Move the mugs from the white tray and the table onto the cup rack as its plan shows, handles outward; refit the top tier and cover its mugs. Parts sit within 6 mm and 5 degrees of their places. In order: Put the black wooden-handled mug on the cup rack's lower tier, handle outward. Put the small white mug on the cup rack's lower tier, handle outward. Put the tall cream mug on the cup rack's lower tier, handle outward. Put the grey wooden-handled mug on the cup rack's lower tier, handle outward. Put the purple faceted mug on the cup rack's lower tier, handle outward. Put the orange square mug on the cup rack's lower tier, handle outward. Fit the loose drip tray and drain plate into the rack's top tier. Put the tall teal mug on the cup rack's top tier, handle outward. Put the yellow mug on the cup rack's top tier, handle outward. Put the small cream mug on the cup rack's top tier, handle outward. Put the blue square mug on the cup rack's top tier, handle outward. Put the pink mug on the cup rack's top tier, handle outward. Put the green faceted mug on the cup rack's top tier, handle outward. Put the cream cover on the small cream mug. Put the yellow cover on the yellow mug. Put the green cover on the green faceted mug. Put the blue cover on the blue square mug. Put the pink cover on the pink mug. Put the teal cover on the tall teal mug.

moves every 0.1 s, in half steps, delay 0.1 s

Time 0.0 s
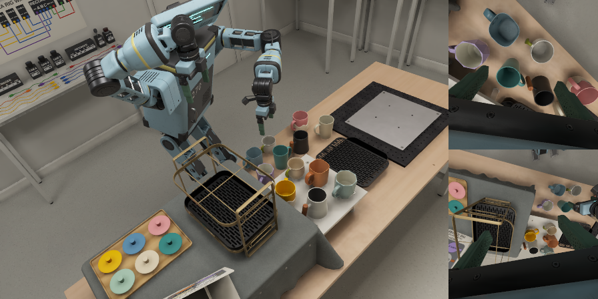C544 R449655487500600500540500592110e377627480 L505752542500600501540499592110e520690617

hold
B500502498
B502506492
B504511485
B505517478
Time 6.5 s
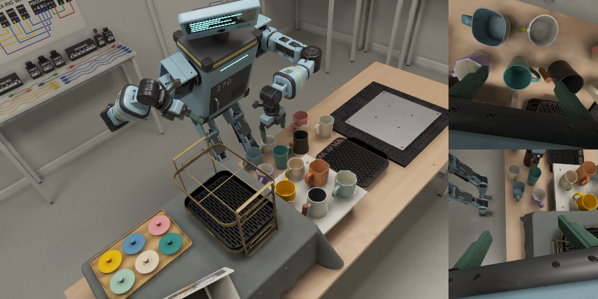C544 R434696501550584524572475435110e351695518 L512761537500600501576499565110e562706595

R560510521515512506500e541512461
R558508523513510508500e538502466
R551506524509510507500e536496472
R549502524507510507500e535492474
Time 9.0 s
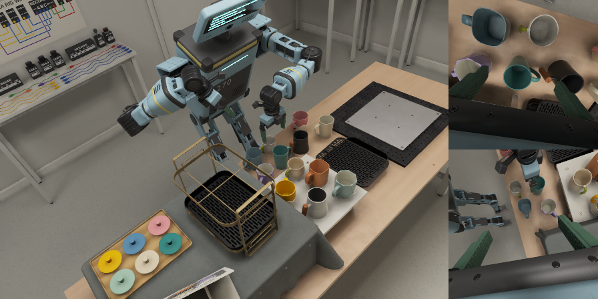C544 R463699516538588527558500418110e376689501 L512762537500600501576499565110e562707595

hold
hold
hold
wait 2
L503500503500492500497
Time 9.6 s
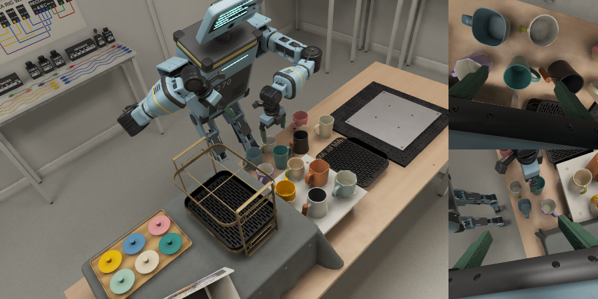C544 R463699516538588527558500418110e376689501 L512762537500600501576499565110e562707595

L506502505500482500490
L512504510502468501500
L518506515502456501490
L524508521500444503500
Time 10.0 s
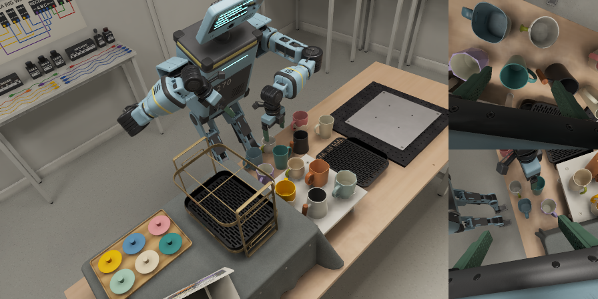C544 R463699516538588527558500418110e376689501 L513762538500600501567499574100e563707596

L528508523500434503490
L528508523500430503500
L526508522500432503490
L529510522502432504500
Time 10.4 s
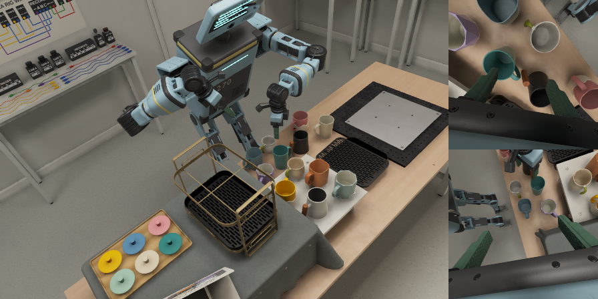C544 R463699516538588527558500418110e376689501 L519764543498600500525500597080e569710602

L529510522502432504490
L529508522500432503500
L528508523499432502490
L528508523499432502500
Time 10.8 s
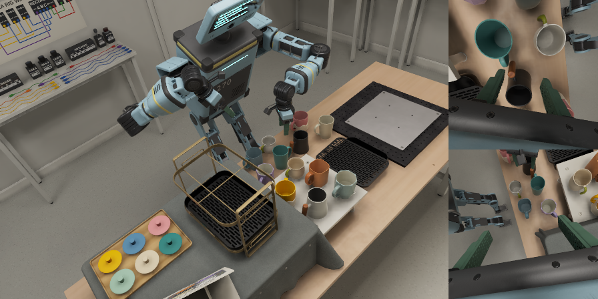C544 R463699516538588527558500418110e376689501 L525766548495600499474500597060e574712609

L529510522499430504490
L529510522499430504500
L527508520499434502493
L526506519499440502500
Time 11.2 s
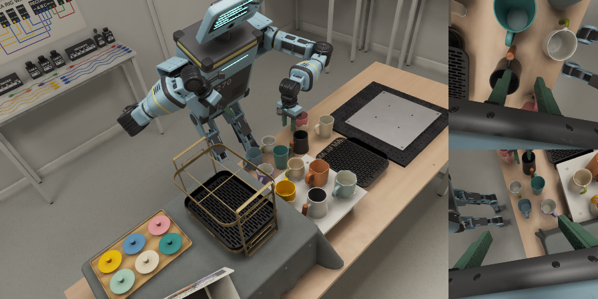C544 R463699516538588527558500418110e376689501 L531768553495600495429500571039e579715618

L523506517499448502500
L517506511499462502500
L510504506498478499500e505496510
L505502504498490499500
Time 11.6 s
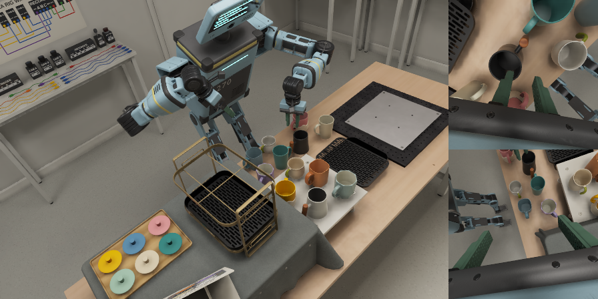C544 R463699516538588527558500418110e376689501 L536769556496600492408500539032e581717624

L500500500500496500497
hold
hold
hold
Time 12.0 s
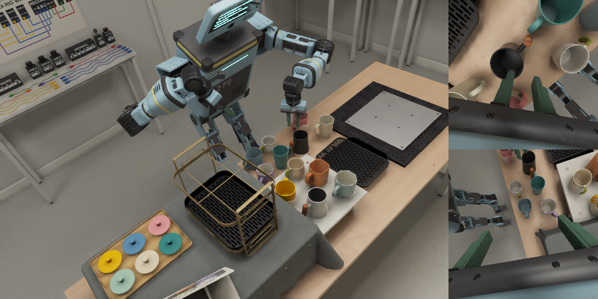C544 R463699516538588527558500418110e376689501 L536769557497600492406500534029e582716624

hold
L500510500500502500500
L501524498
L503542497
L503556497
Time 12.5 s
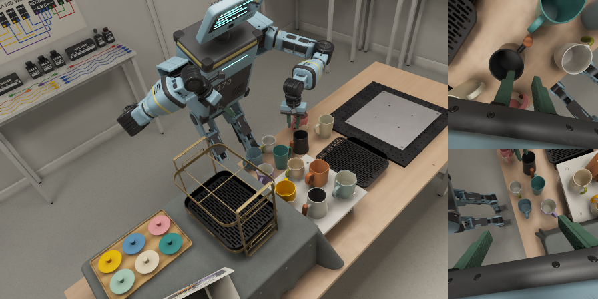C544 R463699516538588527558500418110e376689501 L536773557497600492406500535029e582718624

L503558500
L502552501
L501542498
L498532499
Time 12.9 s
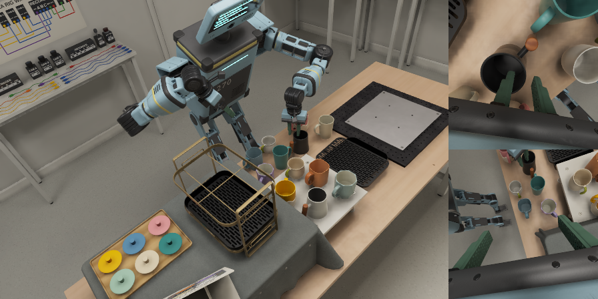C544 R463699516538588527558500418110e376689501 L537785556497600492406500535029e580723625

L498522499
L500514500
hold
hold
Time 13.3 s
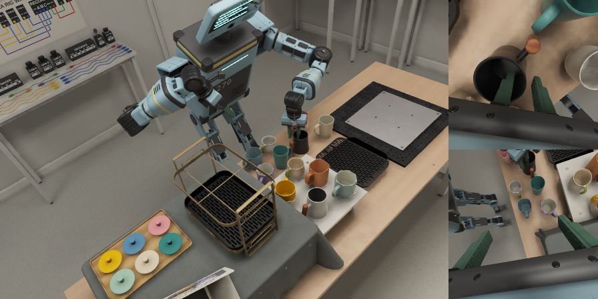C544 R463699516538588527558500418110e376689501 L537789556497600492406500535029e579726625

L500500500500500500470
hold
hold
hold
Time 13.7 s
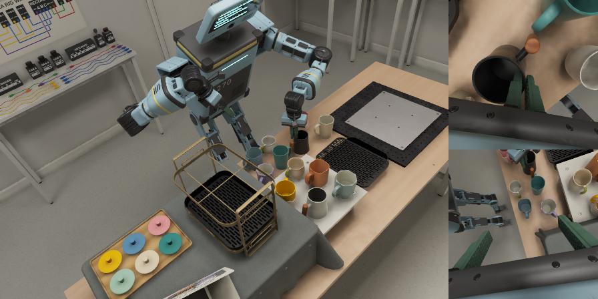C544 R463699516538588527558500418110e376689501 L537789556497600492406500535005e579726625

hold
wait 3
L500494500
L500484500500502500500
L502472501500506500500
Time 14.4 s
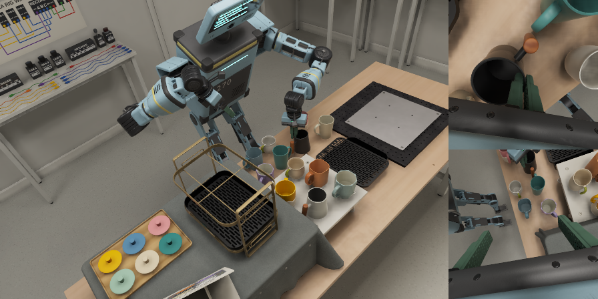C544 R463699516538588527558500418110e376689501 L537788556497600492406500535004e579726625

L502466507502512501500
L504468517502524501500
L508476528502538504500
L510492535502550504500
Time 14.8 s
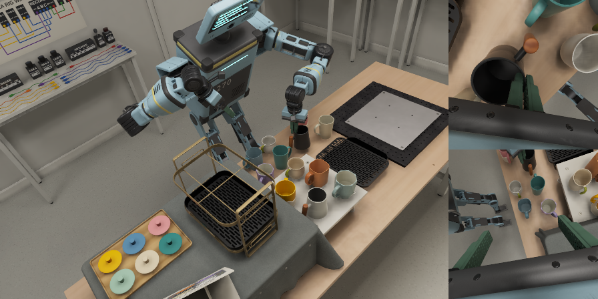C544 R463699516538588527558500418110e376689501 L537782559495600493412499548004e581723626

L513506540503560505500
L512516539505558504500
L509520533503548503500
L506520524503534503500
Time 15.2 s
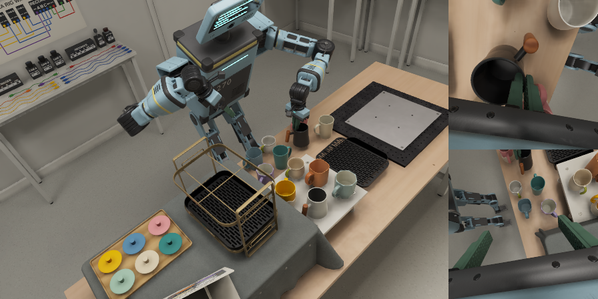C544 R463699516538588527558500418110e376689501 L540784568489599500442494582004e584721634

L506518515502520501500
L504514508500510500500e500498503
L500510503e500496497
hold
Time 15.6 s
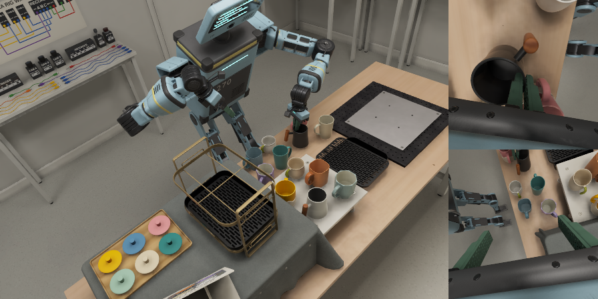C544 R463699516538588527558500418110e376689501 L541787570489599502451493587004e584721635

L498502499
hold
L500500500
hold
L500502500
L501506498
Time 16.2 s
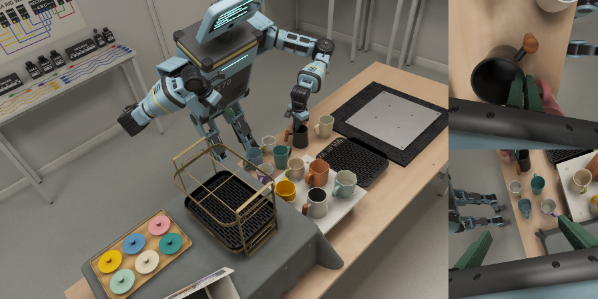C544 R463699516538588527558500418110e376689501 L541788570489599502451493587004e584721635

L501508498
L501508498
L500508500
L500500500
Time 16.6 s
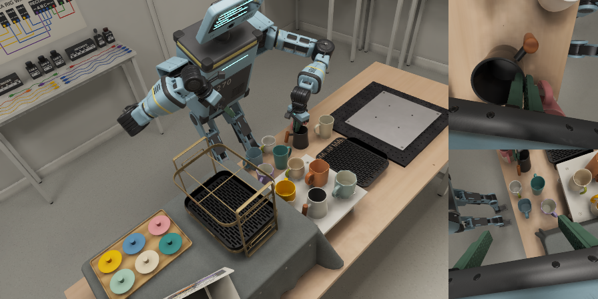C544 R463699516538588527558500418110e376689501 L541789570489599502451493587004e584722635

hold
hold
hold
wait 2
L500500500500500500525
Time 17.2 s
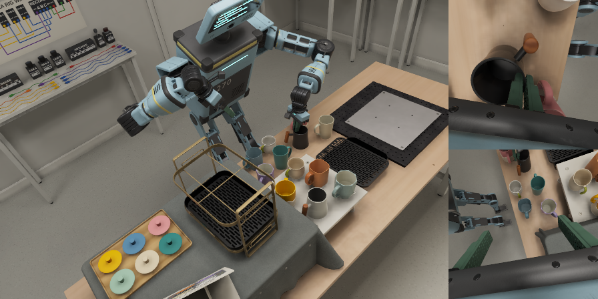C544 R463699516538588527558500418110e376689501 L541789570489599502451493587004e584722635

hold
hold
hold
hold
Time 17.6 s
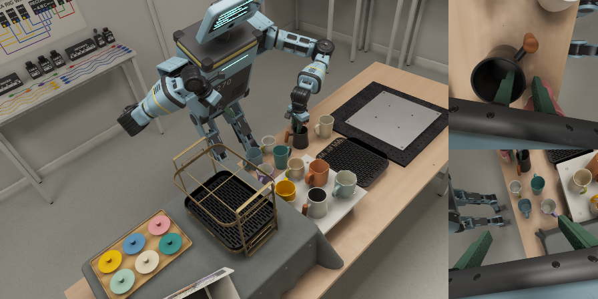C544 R463699516538588527558500418110e376689501 L541789570489599502451493587029e584722635

R508508506500502500500 L500494500
R518520513500504500491 L500484500
R533536523501508498500 L501464498
R550554534503512497485 L507446498499498502500
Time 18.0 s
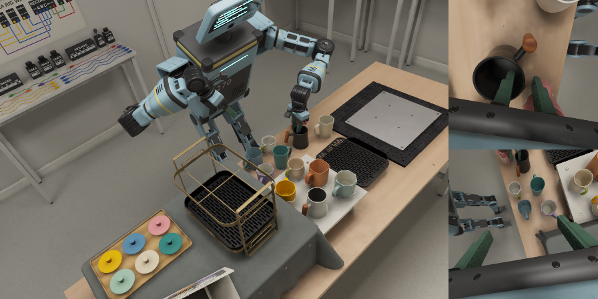C544 R466702518539588526556500417101e377689500 L541786570489599502451493587029e584722635

R565570544501516496500 L522430495498492506500
R574578549501518496491 L540422489495486509500
R578582553501520496500e561512481 L564418480490478512500
R580586554501520496491 L582420475483472517500
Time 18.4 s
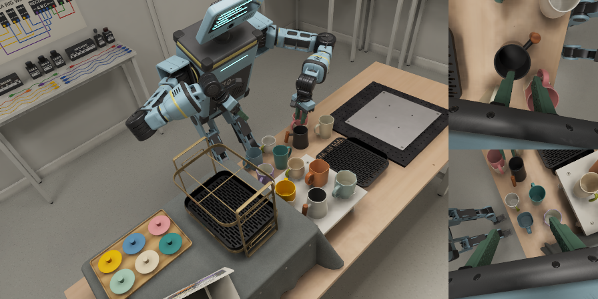C544 R481717527544587523545500411084e384693497 L547771568484599497445493583029e587715638

R580586554501520496500 L586428476483472517500
R580584554501520496491 L578440479484474516500
R580584554501520496500 L558456481487480510500
R577584554500520494491 L536474488492488506500
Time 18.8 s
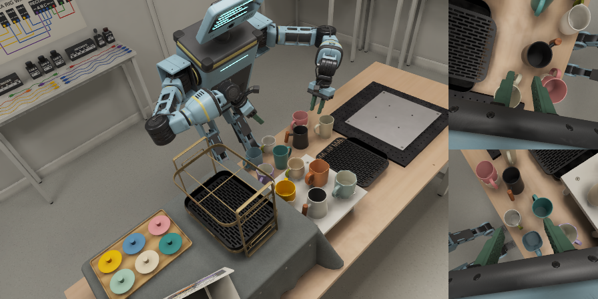C544 R498736539549586517532500405065e402698493 L564756563475595481429495571029e589710648

R578586553500520494500e607548506 L518488494496494502500
R578586553500520494491e606554516
R580586554500522494500e606562526
R578582553500520494494 L500500500
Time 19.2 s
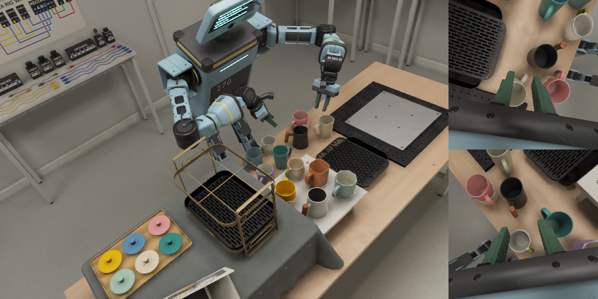C544 R515754551554584510517500402047e425708494 L568754562474594477427496568029e590709650

R571576546500518494500
R560564537500516494497
R542546528500512497500
R527530518500508497500
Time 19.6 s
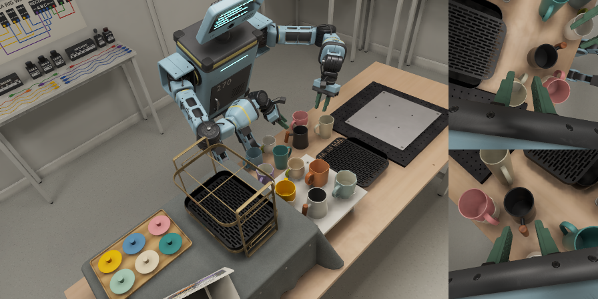C544 R529770560557582503505500400038e443722503 L568754562474594477427496568029e590709650

R513514506
hold
R501500498
hold
R500502500
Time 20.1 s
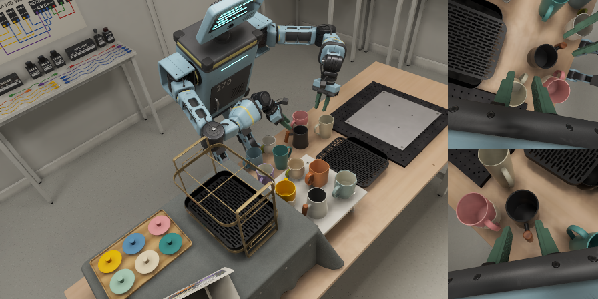C544 R532772562558582502503500400038e447726506 L568754562474594477427496568029e590709650

R498512499
R497524500
R496544499e496518505
R493562499499500502500e494526508
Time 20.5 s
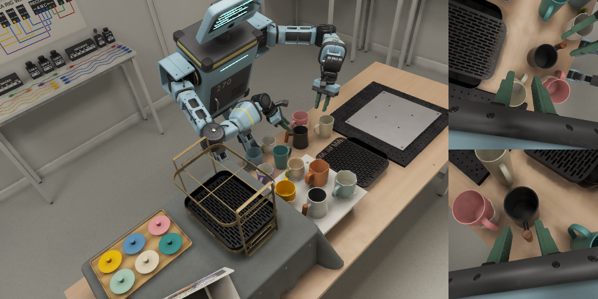C544 R531776562558582502503500400038e446727506 L568754562474594477427496568029e590709650

R496566499e491534511
R498560499e493532512
R503550500e495526512
R504538501e499518510
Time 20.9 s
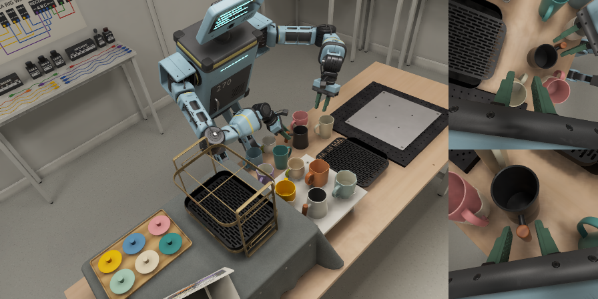C544 R531790561557582501502500400038e445734508 L568754562474594477427496568029e590709650

R504524501
R503514500
R503506500
hold
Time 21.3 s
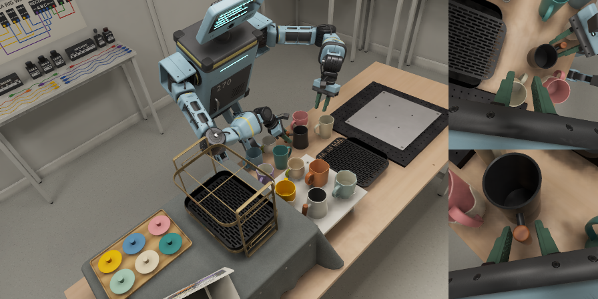C544 R532795561557582501502500400038e445737510 L568754562474594477427496568029e590709650

R500500500
R500500500500500500461
hold
hold
hold
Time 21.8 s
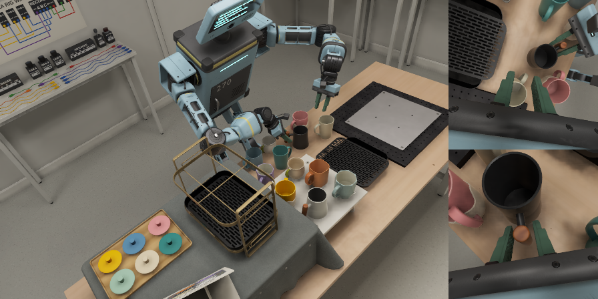C544 R532795562557582501502500400024e445737510 L568754562474594477427496568029e590709650

hold
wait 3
R500494500
R498484499
R497462495 L493502499500508500500
